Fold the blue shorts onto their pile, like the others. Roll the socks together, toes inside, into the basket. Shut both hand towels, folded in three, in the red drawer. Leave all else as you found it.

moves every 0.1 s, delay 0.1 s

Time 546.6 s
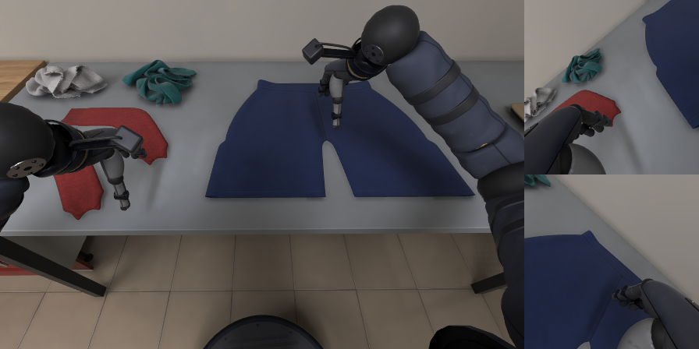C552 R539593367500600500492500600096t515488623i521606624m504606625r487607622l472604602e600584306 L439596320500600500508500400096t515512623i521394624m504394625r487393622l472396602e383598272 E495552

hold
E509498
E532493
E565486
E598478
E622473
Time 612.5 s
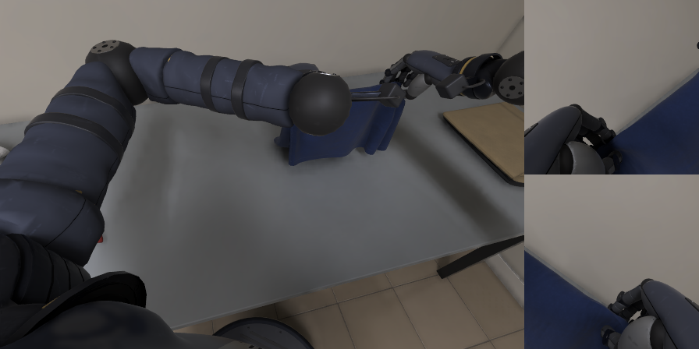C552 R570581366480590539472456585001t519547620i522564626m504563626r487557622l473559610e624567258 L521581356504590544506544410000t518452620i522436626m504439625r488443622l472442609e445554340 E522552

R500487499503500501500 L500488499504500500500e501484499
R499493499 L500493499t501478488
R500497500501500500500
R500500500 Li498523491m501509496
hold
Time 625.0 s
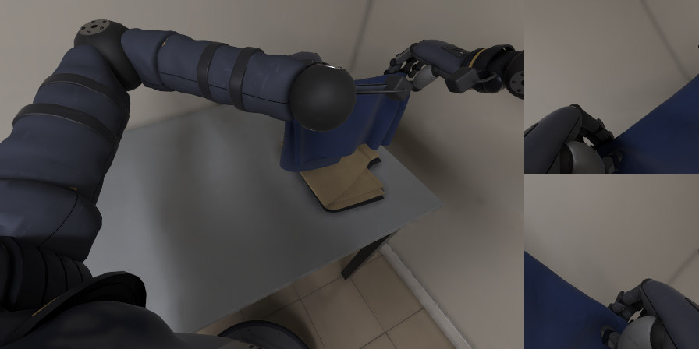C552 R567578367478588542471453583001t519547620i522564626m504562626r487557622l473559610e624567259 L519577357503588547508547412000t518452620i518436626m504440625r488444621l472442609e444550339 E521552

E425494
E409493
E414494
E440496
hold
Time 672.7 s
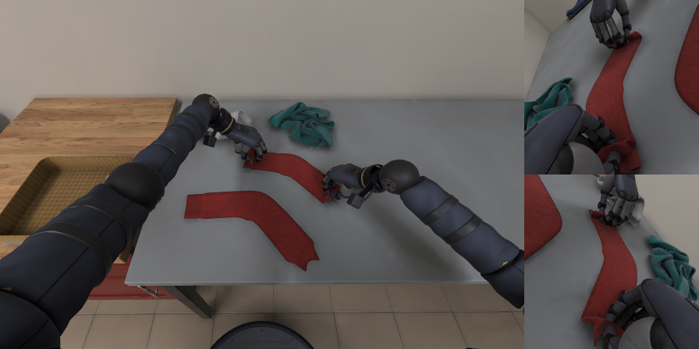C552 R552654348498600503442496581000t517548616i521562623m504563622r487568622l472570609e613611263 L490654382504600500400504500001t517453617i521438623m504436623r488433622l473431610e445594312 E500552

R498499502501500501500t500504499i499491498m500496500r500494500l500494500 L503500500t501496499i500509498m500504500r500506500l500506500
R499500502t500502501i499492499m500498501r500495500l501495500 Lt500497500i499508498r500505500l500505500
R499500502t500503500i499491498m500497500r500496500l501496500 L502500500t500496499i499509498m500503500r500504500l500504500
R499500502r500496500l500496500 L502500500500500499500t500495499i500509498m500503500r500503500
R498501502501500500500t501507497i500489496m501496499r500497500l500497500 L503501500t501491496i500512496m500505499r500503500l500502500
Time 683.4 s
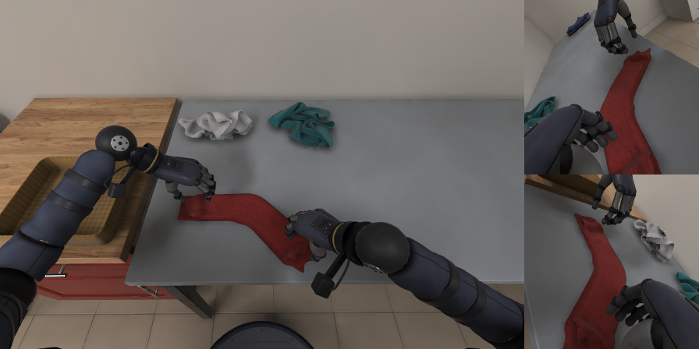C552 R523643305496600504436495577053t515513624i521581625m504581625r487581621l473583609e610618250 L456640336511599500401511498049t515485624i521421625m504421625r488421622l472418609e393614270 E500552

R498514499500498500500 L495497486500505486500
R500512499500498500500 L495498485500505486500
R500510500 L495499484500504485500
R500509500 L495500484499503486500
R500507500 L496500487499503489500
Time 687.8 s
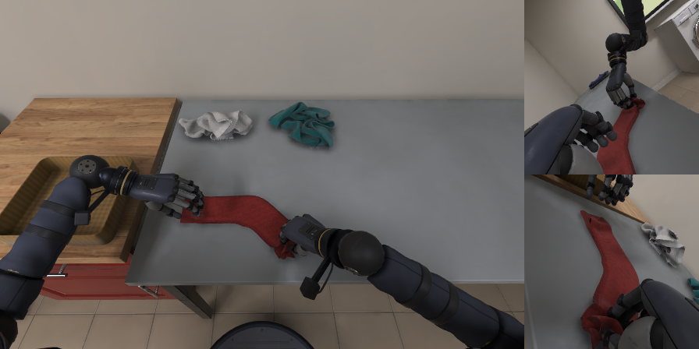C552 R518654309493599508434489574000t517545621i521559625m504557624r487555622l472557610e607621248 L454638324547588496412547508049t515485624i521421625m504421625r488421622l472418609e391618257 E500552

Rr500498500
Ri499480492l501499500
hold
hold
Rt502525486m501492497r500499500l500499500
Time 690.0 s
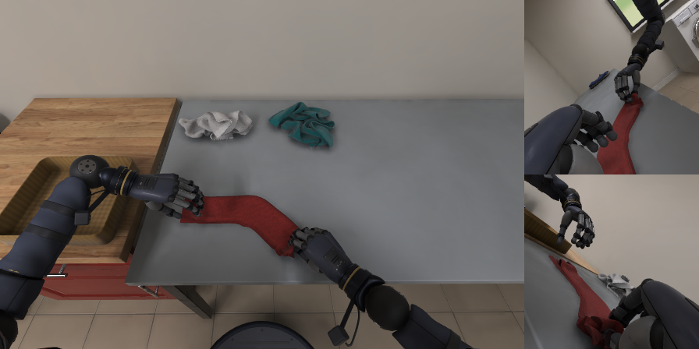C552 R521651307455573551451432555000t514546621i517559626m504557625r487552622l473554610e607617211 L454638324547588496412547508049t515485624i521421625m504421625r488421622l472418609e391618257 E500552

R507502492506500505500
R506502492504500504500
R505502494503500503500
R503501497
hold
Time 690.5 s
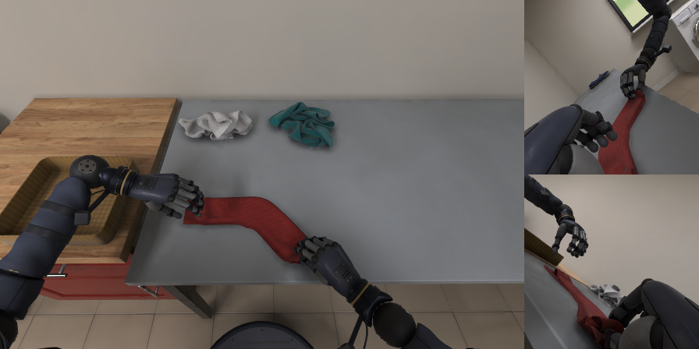C552 R524652303449564557457424548000t514546621i517559626m504557625r487552622l473554610e605616205 L454638324547588496412547508049t515485624i521421625m504421625r488421622l472418609e391618257 E500552

hold
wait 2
R500501500 L500501500
Re496498499 Le503498499
Re495495499 Le504494499
Re495492501 Le503490498
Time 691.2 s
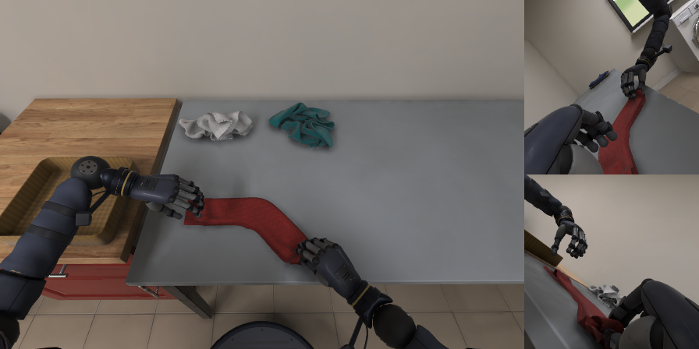C552 R524654303449565557457424548000t514546621i517559626m504557625r487552622l473554610e604617205 L454640324547588496412547508049t515485624i521421625m504421625r488421622l472418609e391619257 E500552

Re494490502 Le504488498
Re493489502 Le505487498
Re493488502 Le505486498
Re493488503 Le504485499
Re493488503 Le504486499
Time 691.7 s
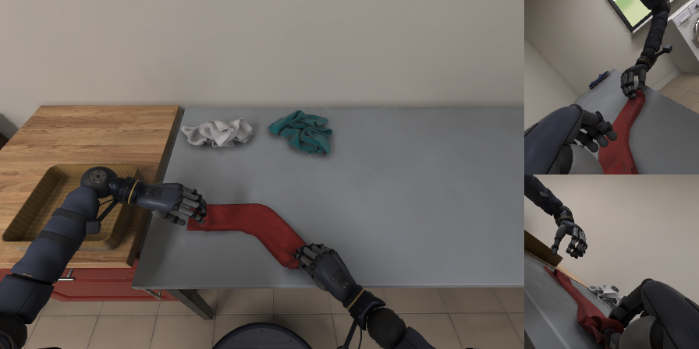C552 R524664303449565557457424548000t514546621i517559626m504557625r487552622l473554610e600620206 L454650324547588496412547508049t515485624i521421625m504421625r488421622l472418609e394621256 E500552

R500500500e493490502 Le504488499
Re495492502 Le504490500
R500499500e497494502 L500499500e502492500
Re498496501 Le501496500
R500500500
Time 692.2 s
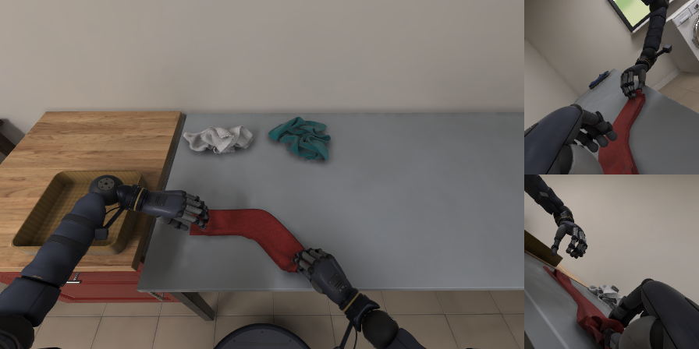C552 R524670303449565557457424548000t514546621i517559626m504557625r487552622l473554610e598622207 L454656325547588496412547508049t515485624i521421625m504421625r488421622l472418609e395622256 E500552

hold
hold
R501498499495500496500t505526486
R501497499491500492500t504518491i503483493m501494497r500502500l500502500
R501498499489500490500t502500499i504494497m501501499r500507500l500505500
R501498499488500489500t500489502i503500499m500503500r500508500l501506500
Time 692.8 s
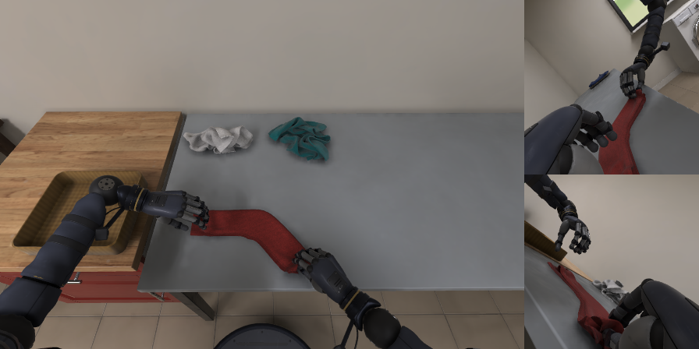C552 R524670303455573551451432555000t515546621i518559626m504557625r487553622l473555610e604619209 L454656325547588496412547508049t515485624i521421625m504421625r488421622l472418609e395622256 E500552

R501498499488500489500t499482503i502507500m500509500r500511500l498511500
R501498499488500490500t499484503i501505501m500506501r500506500l500506500
R501498499489500490500t500487501i501509500m500508500r500509500l500510500
R502499499490500490500t500495500i500503500m500503500r500504500l501505500
R502499498490500492500t500492500i500506500m500506500r500507500l500508500
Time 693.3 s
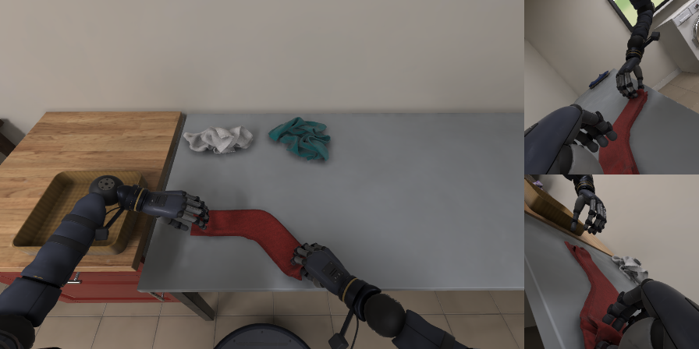C552 R525669301471590533440456567024t515527624i521566625m504566625r487566622l472568610e613615221 L454656324547588496412547508049t515485624i521421625m504421625r488421622l472418609e395622256 E500552

R502499498491500492500i500503500m500503500r500504500l500504500
R501499499492500492500t500492500i500506500m500506500r500507500l500507500
R501499499492500493500t500496500r500504500l500504500
R501498499491500493500t500495500i500506500m500506500r500506500l500506500
R501498499491500492500t500497500
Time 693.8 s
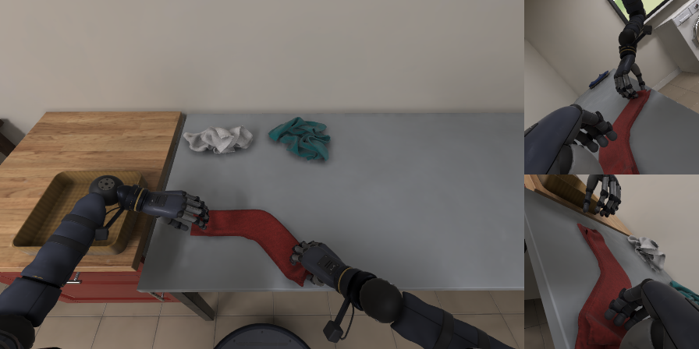C552 R527669300485597517436478573040t515519624i521573625m504574625r487574622l472576610e616614232 L454656325547588496412547508049t515485624i521421625m504421625r488421622l472418609e395622256 E500552

R501498499491499492500t500495500i500506500m500506500r500506500l500506499
R501497498491499492500t500497500i500504500m500504500r500503500l500503499
R502498497493500494500t500497500i500503500m500503500r500503500l500503500
R504499494495500496500t500497500i500502500m500502500r500502500l500502500
R507498492496500496500m500502500l500502500
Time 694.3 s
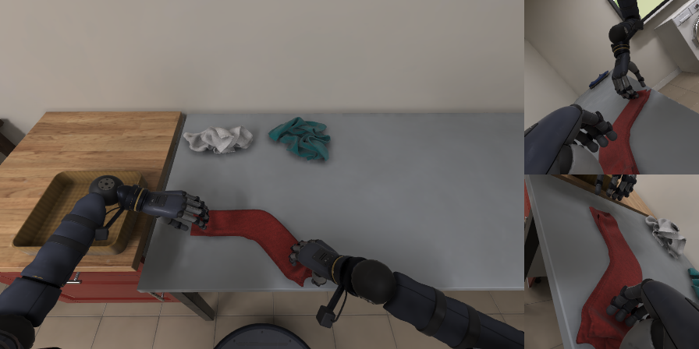C552 R528669298499600501434498575052t515514624i521580625m504580625r487581622l472583609e615615239 L454656324547588496412547508049t515485624i521421625m504421625r488421622l472418609e396622256 E500552

R508498491496500496500t500498500i500503500m500502500r500502500l500502500
R508498492494500495500m500502500
R507497493494500494500t501499500r500502500l500501500
R505495495495500495500
R502492497496500497500
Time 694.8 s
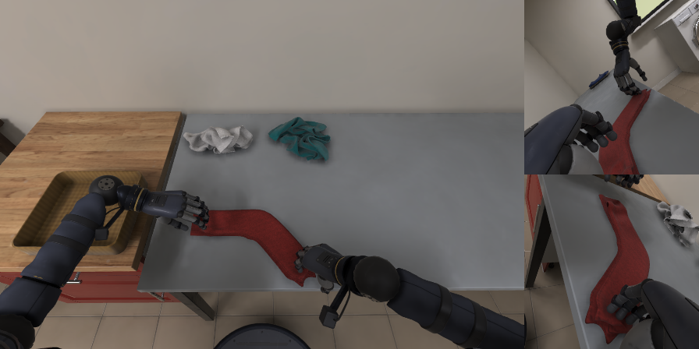C552 R533667293508599492434511574057t515511624i521583625m504583625r487583622l472585609e616614242 L454656324547588496412547508049t515485624i521421625m504421625r488421622l472418609e395622256 E500552

R501487498497500498500t500499500
R501484499
R501485499499500499500
R500488500499500499500
R499492502
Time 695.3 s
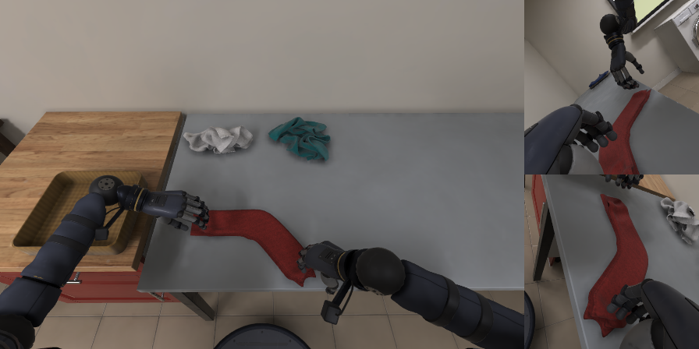C552 R533660292511599488434516574058t515510624i521583625m504583625r487584622l472586609e616613245 L454656325547588496412547508049t515485624i521421625m504421625r488421622l472418609e395622256 E500552

R497495503
R495497505501500501500
R493497508
R491497511
R489498512501500500500
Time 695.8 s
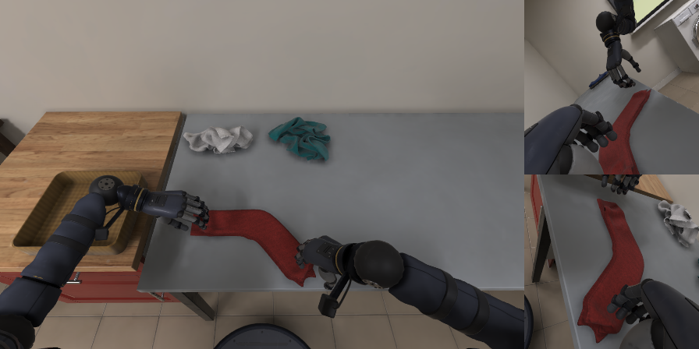C552 R531658295510599489434515574058t515510624i521583625m504583625r487584622l472586609e613616249 L454656325547588496412547508049t515485624i521421625m504421625r488421622l472418609e395622256 E500552

R488499512501500501500
R489499512
R491499510
R493499508
hold
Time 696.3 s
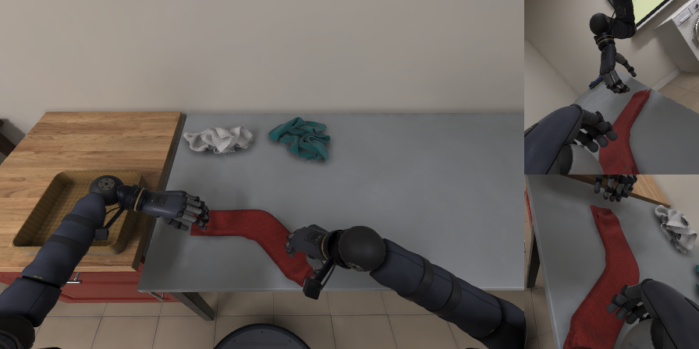C552 R525657301509599489434514574058t515510624i521583625m504583625r487584622l472586609e607620254 L454656324547588496412547508049t515485624i521421625m504421625r488421622l472418609e395622256 E500552

R499500501
hold
hold
R498503502502500502500t500502500i500499500r500499500l500499500
R495507504504500503500t500504500i500497500m500497500r500496500l500497500
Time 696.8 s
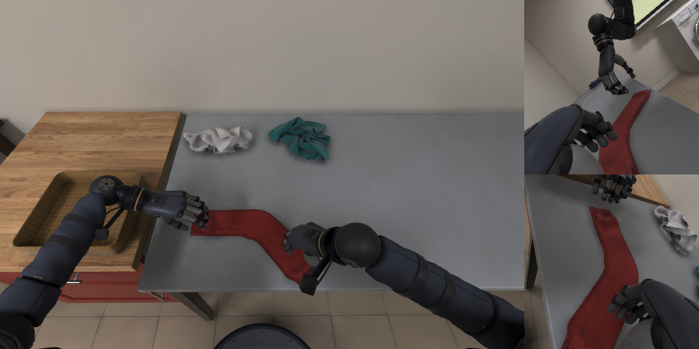C552 R524657303508599491434512574058t515511624i521583625m504583625r487584622l472585609e607620253 L454656324547588496412547508049t515485624i521421625m504421625r488421622l472418609e395622256 E500552

R494511505506501505500t500507500i499496500m500498500
R493514506507501506500t500503500m500497500l500497500
R495517504507501506500t500505500i500497500r500498500
R497518501505501505500t500512499i500493500m500496500
R500515500t500502500i500498500m500499500
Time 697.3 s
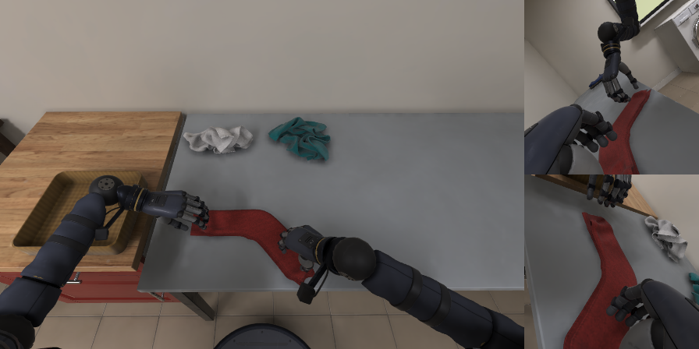C552 R521666305499600501435498576043t515520624i521577625m504579625r487579622l472581609e607621246 L454656325547588496412547508049t515485624i521421625m504421625r488421622l472418609e395622256 E500552

R500511500501500501500t500496500i500501500m500499500
R500508500
R500505500i500502500
R500505500
R500505500
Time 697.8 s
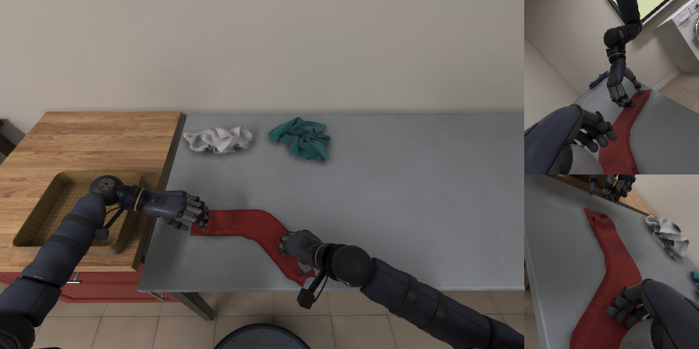C552 R521670305498600502435497576047t515516624i521578625m504578625r487579622l472581609e607622245 L454656325547588496412547508049t515485624i521421625m504421625r488421622l472418609e395622256 E500552

R500505500
R500504500r500496500l500496500
R500503500t500508500i500496500m500498500r500494500l500494500
R499503501t501518497i500491499m500496499
R499503502t502530493i500485497m500492498r500497500l500497500
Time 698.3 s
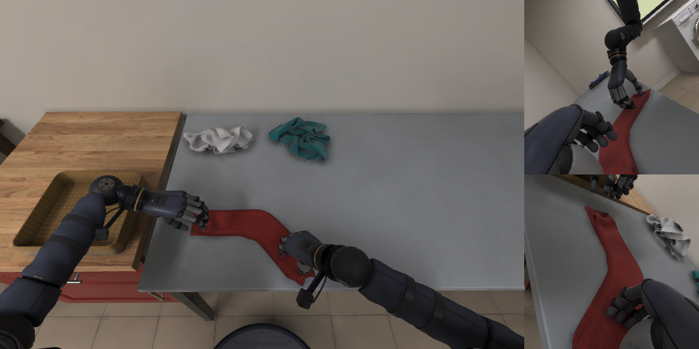C552 R520671306498600502435497576038t515522624i521574625m504576625r487574622l472576609e606622245 L454656325547588496412547508049t515485624i521421625m504421625r488421622l472418609e395622256 E500552

R499503502501500500500t503533489i500481496m500489498r500496500l500496500
R499502502i500485496m500490498r500495500l500494500
R498501501501500501500t501510497i500490498m500492499r500493500l500493500
R498500502t501504500i499492499m500495500r500493500l501493500
Rt500498502i499495500m500497501r500494500l501495500
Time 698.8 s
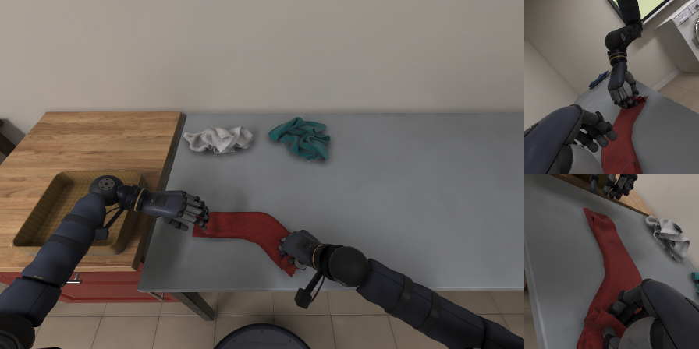C552 R520672307497600504435495576003t517545618i521562624m504565623r487566622l472567609e606623245 L454656325547588496412547508049t515485624i521421625m504421625r488421622l472418609e395622256 E500552

R499501502t500500501i500494499m500497500r500495500l500495500
R499501502t500503500i500493499m500496500r500496500l500496500
R499501502500500501500t501508497i500492497m500495499
R498501502t501513495i499490497m500495499r500498500l500498500
R498501503501500500500t502518492i499487495m501493498r500498500l500498500
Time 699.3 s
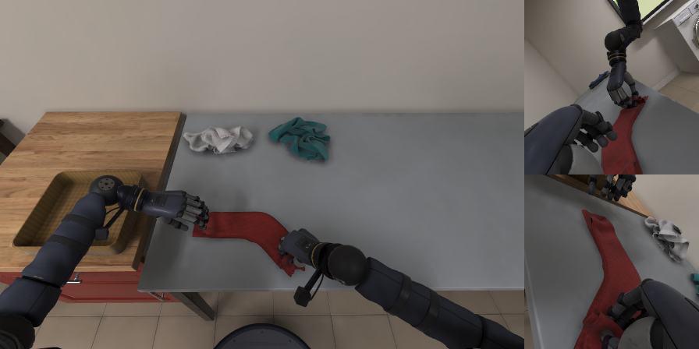C552 R519671308496600504435494576003t517543620i521561624m504561624r487560622l473562609e605623245 L454656325547588496412547508049t515485624i521421625m504421625r488421622l472418609e395622256 E500552

Rt502519491i499485495
R499501502t502521489i500483493m501492497r500498500l500498500
R499501502t502522489i500482493m500492497r500498500l500498500
R499501502500501501500
R500501501i499481493m500491497
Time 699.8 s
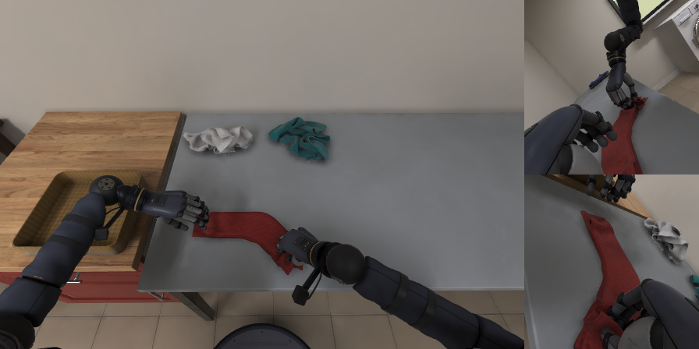C552 R518671309495600505435493576001t517544620i521561625m504560624r487557622l472559609e604624245 L454656325547588496412547508049t515485624i521421625m504421625r488421622l472418609e395622256 E500552

R501501500501500500500t502523488r500499500l500499500
Rr500498500
Ri499480492m500490496l500498500
Rt502524488
R500498500501500501500i498479492
R500494500502500502500t502524487r500499500
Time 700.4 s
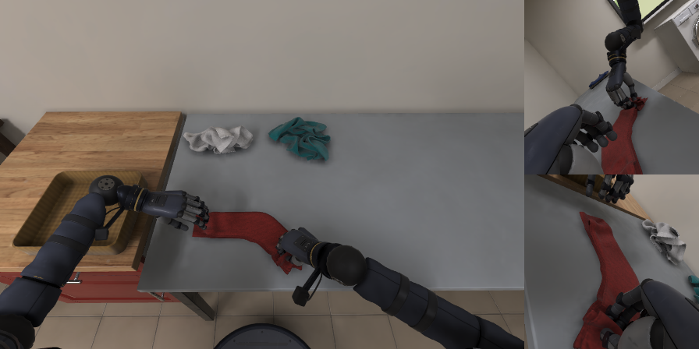C552 R518671309495600506435492576001t518545621i523561625m503560625r487555622l472556609e605623244 L454656325547588496412547508049t515485624i521421625m504421625r488421622l472418609e395622256 E500552

R500488501504500504500t502524487m501490496l500499500
R499484501507500506500t502525486i498478491m501490496r500499500
R499484501509500507500r500499500
R498484502509500508500i499477491
R497484504510500509500
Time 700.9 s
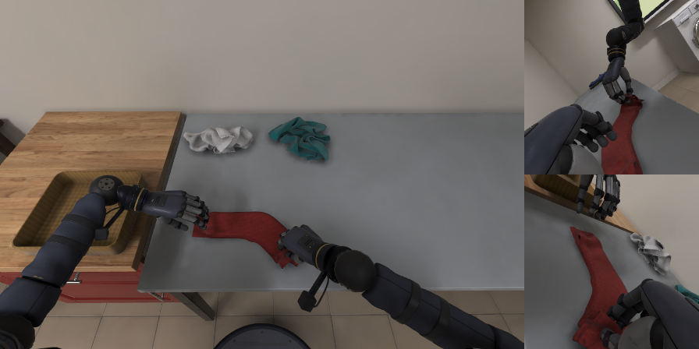C552 R517664309485597518436477574000t517545621i520562626m504559625r487554622l472555609e608621239 L454656325547588496412547508049t515485624i521421625m504421625r488421622l472418609e395622256 E500552

R496484505511500510500r500499500l500499500
R496487505511500510500m501490496
R495490506511500510500
R494494507511500510500m501489495
R494498507511500509500t502526486
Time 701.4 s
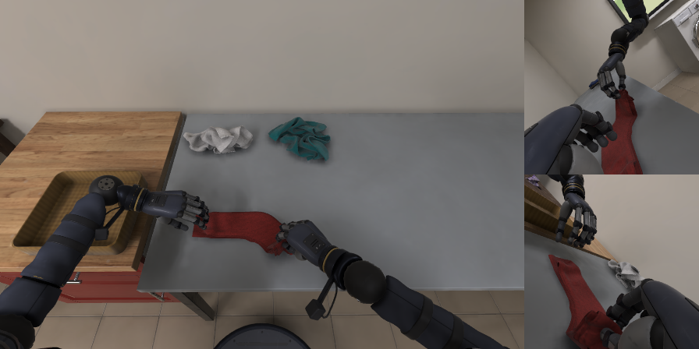C552 R514656313468587537443451566000t517545621i521562626m504559626r487553622l472555609e606622230 L454656325547588496412547508049t515485624i521421625m504421625r488421622l472418609e395622256 E500552

R495502505509500507500
R496503504506501505500
Ri498476490r500499500
hold
hold
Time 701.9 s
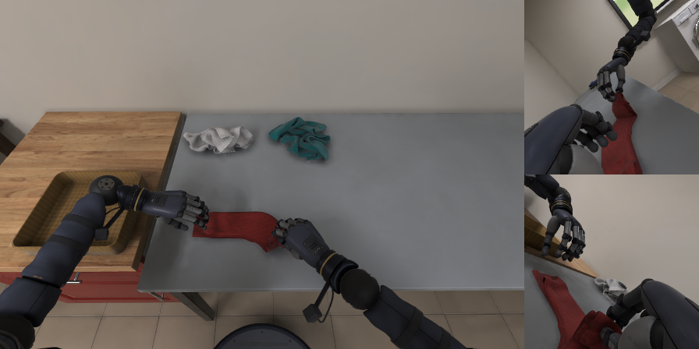C552 R512657316460579547449438560000t516545621i516562626m504558625r487552622l472555609e602625225 L454656325547588496412547508049t515485624i521421625m504421625r488421622l472418609e396622256 E500552

hold
hold
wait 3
R500501500503500503500
R500502500506500505500
R500504500508500507500
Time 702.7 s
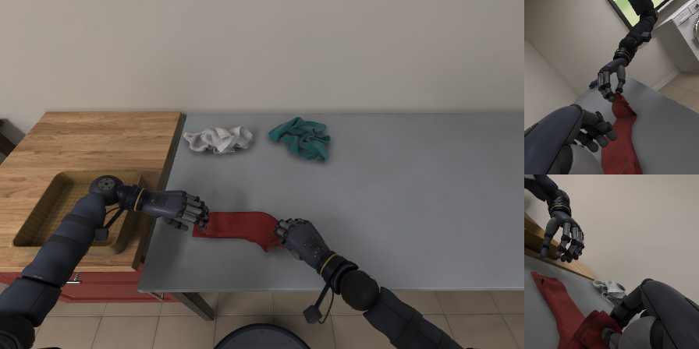C552 R512657316457575550451434557000t516545621i516562626m504558625r487552622l472555609e600626222 L454656324547588496412547508049t515485624i521421625m504421625r488421622l472418609e395622256 E500552

R500506500510500508500
R501508499512500510500
R501509499512500511500
R502511498508500507500
R503512497504500503500
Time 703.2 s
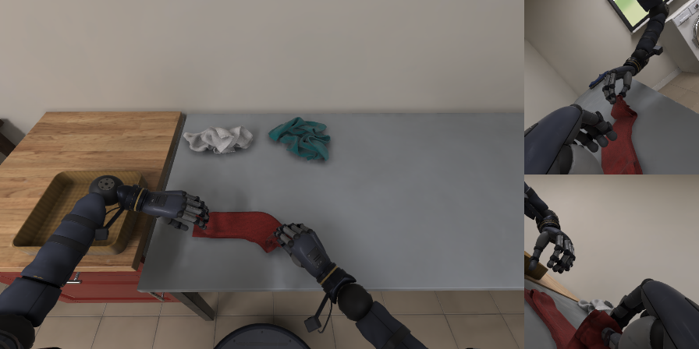C552 R512660316446557562463418543000t516546621i516562626m504558626r487552622l472555609e591629216 L454656325547588496412547508049t515485624i521421625m504421625r488421622l472418609e395622256 E500552

R504512495
R505510494
R506508492
R508507491499500499500
R509506490498500499500
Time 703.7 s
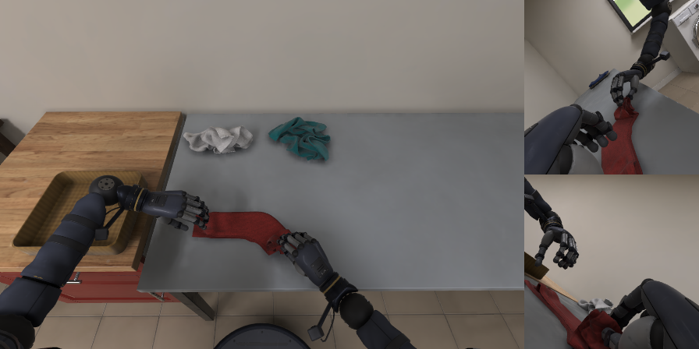C552 R515666312446556563463417542000t516546621i516562626m504558626r487552622l472555609e590628212 L454656325547588496412547508049t515485624i521421625m504421625r488421622l472418609e396622256 E500552

R509505491498500499500
R508505490497500498500
R508504490497500497500
R508503491497500497500
R507502492497500497500
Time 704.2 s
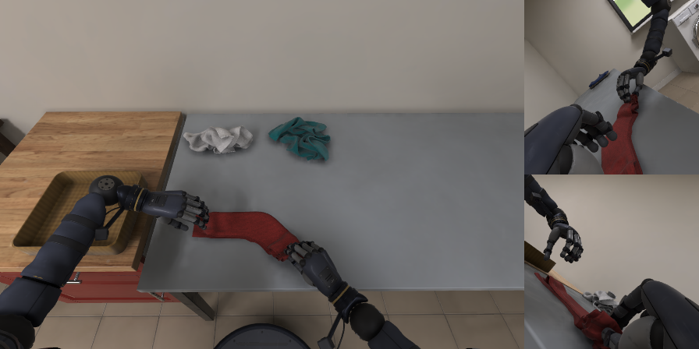C552 R520669307448561560460421546000t516546621i516562626m504558626r487552622l472555609e594625208 L454656325547588496412547508049t515485624i521421625m504421625r488421622l472418609e395622256 E500552

R505502494498500498500
R504502496498500499500
R502500498
R501500499
hold
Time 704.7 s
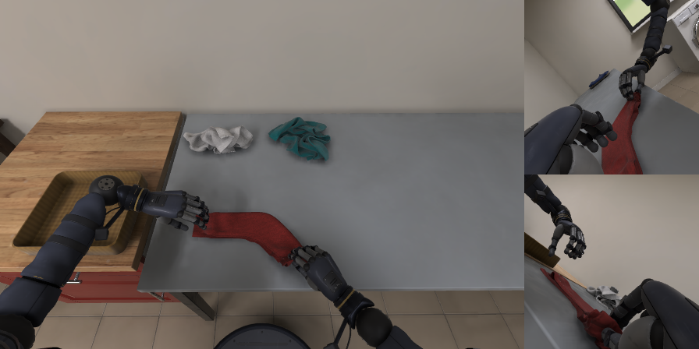C552 R522669305449564558459423548000t516546621i516562626m504558626r487552622l472555609e596623207 L454656325547588496412547508049t515485624i521421625m504421625r488421622l472418609e395622256 E500552

hold
R500499500495500495500i504477491
R501499499490500491500t502516492i504480493m501493496r500503500l500502500
R501499499488500489500t500499500i503491497m500500499r500508500l500507500
R501499498488500489500t498488503i502498499m500503500l499508500
R501498498488500490500t497481503i502505499m500508500r500512500l500508500
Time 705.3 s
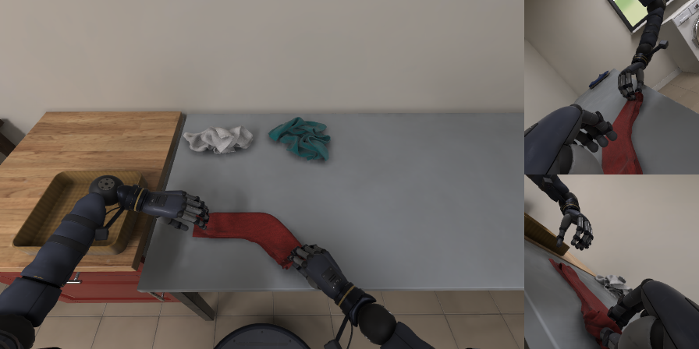C552 R522669304459578548449437559002t517543622i520561626m504559625r487557622l472559609e604620212 L454656325547588496412547508049t515485624i521421625m504421625r488421622l472418609e395622256 E500552

R501498499488500490500t497486502i501503500m500504500r500505500
R501498499489500490500t499487501i500509500m500508500r500509500l500509500
R502499499489500491500t500497500i500503500m500503500r500504500l501505500e516493527
R502499498490500491500t500495500i500507500m500507500r500508500l501509500
R502498499490500492500t500498500i500503500m500503500r500503500l500504500
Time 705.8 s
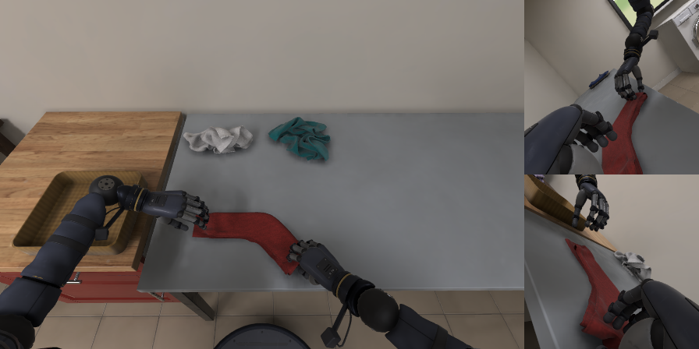C552 R524669302475592529440461570028t515525624i521568625m504568625r487568622l472570609e612616225 L454656325547588496412547508049t515485624i521421625m504421625r488421622l472418609e395622256 E500552

R501498499490500492500t500494500i500507500m500506500r500507500l500507500
R501498499491500492500t500497500i500503500m500503500r500503500l500503500
R501498499490500492500t500493500i500506500m500506500r500507500l500506500
R500498498490500491500t500497500i500503500m500503500r500503500l500503500
R500498499490500491500t500493500i500506500m500506500r500506500l500506500
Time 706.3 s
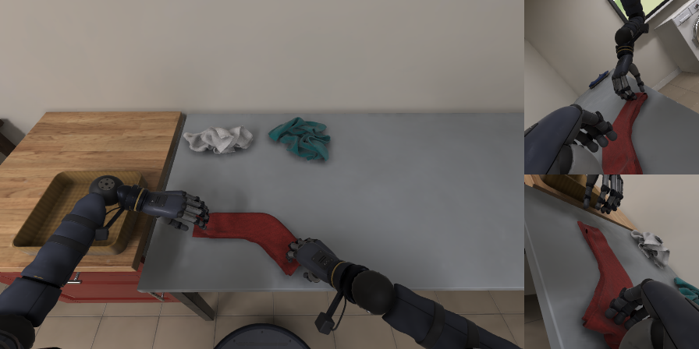C552 R525669301490599511436485575044t514518624i521576625m504576625r487577622l472579609e613617236 L454656325547588496412547508049t515485624i521421625m504421625r488421622l472418609e395622256 E500552

R501497499490500491500t501497500i500503500m500503500r500502500l500503500
R502499497491499493500t501496500i500504500m500504500r500504500l500504500
R503502496493499494500t500497500
R504503496493500494500i500502500m500502500l500502500
R504501496493500494500
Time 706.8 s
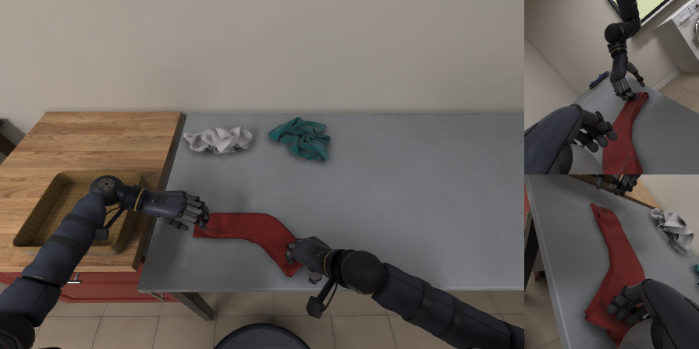C552 R526668299504600495435506575055t515512624i521582625m504582625r487582622l472584609e610619244 L454656324547588496412547508049t515485624i521421625m504421625r488421622l472418609e396622256 E500552

R502496498495500496500
R501492500
R500488500
R500484500
R500486500501500500500
